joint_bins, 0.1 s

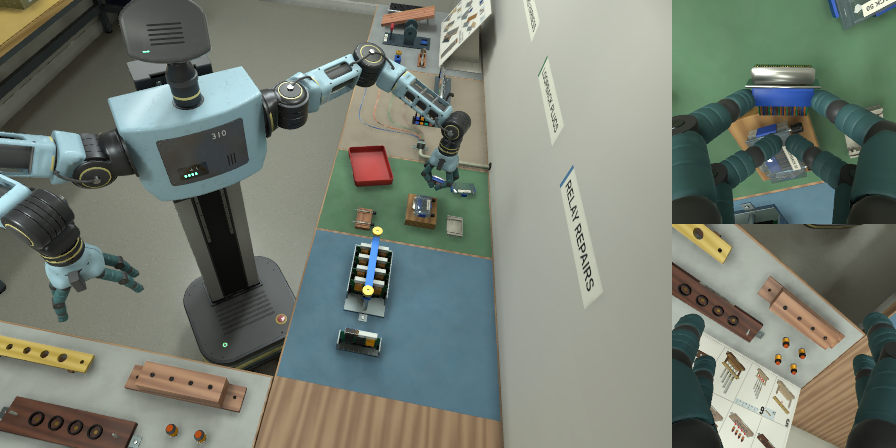R joints -6 123 25 119 -53 88 127, 369 -291 331, 0 0 -100, 0 100 0, 112, tips 19 -66 131, 19 66 131, -19 66 131, -19 -66 131. L joints 80 110 -100 84 -82 72 2, 248 654 81, 2 -4 -100, 86 51 -1, 37, tips 19 26 131, 19 -28 131, -19 -9 126, -19 9 126. Torso joints 741. Base. Camera 911 -114 1051, -53 32 -78, 47 88 4

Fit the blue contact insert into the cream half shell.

128 128 128 128 128 128 128 255 128 128 128 128 128 128 128 128 128 128 128 128 129 121 129 122 127 129 164 51 128 128 128 128 128 128 128 128 128 128 128 128 128 128 128 128
